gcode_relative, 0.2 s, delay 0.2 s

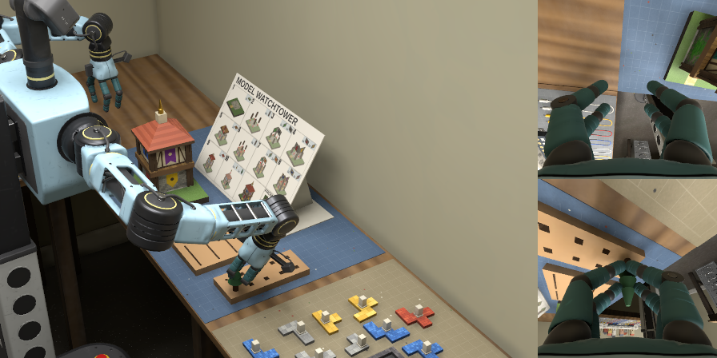R 305 -426 70, -19 38 -91, -89 -45 0, 0, tips 18 -9 128, 19 5 127, -19 16 131, -19 -14 131. L 329 318 190, 0 0 -100, 5 -100 0, 50, tips 19 33 131, 19 -33 131, -19 -33 131, -19 33 131. Base. Camera -499 -1705 1305, 48 69 -54, 82 -57 0

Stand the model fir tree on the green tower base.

T1 G91 G1 X1.7 Y35.6 Z8.3
T1 M100 (thumb) 0.0 9.4 -4.2
T1 M100 (index) 0.0 -13.1 -6.7
T1 M100 (middle) 0.0 -12.8 -6.8
T1 M100 (ring) 0.0 12.6 -7.2
T2 G91 G1 X0.0 Y0.0 Z0.0 A0.0 B0.0 C0.0 S50.0
